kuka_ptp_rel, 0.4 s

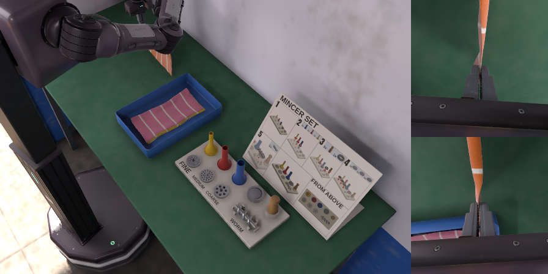R joints 61 9 -70 55 -84 -32 54, 536 -54 141, 0 0 -100, 96 -27 0, 2. L joints 82 17 -112 54 -65 6 24, 590 155 144, 1 1 -100, -96 27 -1, 2. Torso joints 912. Base. Camera -344 -1016 1267, 45 39 -80, 64 -76 -1

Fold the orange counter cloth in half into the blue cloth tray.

R: PTP_REL {A1 -0.34, A2 1.13, A3 0.29, A4 1.44, A5 -0.12, A6 0.05, A7 0.16}
R: GRIP(0.7)
L: PTP_REL {A1 0.17, A2 -0.30, A3 0.13, A4 0.54, A5 -0.33, A6 -0.48, A7 0.71}
L: GRIP(0.2)
SET_base({forward 0.3, left 0.0, turn_left 0.03})
